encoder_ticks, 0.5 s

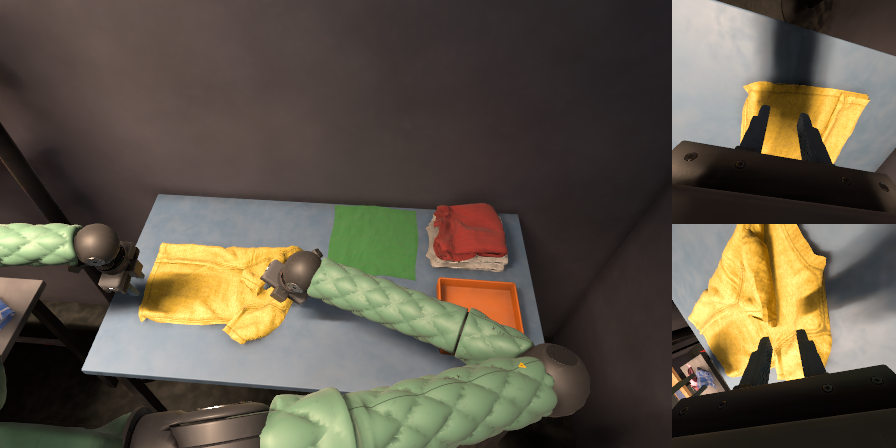R joints 20 75 -41 136 58 -56 91, 551 -300 83, 37 36 -86, -46 -73 -51, 31. L joints 88 36 -105 124 69 -75 -12, 613 37 100, 16 -4 -99, 96 -24 16, 35. Torso joints 687. Base. Camera -86 -366 1097, 63 -9 -77, -15 -99 -1
2271,2902,1581,3597,2710,1415,3081,31,3045,2460,848,3454,2834,1200,1906,35,687,0,0,2048

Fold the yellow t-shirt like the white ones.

2339,2884,1550,3628,2749,1273,2892,34,3044,2456,849,3453,2861,1190,1900,35,687,0,0,2048
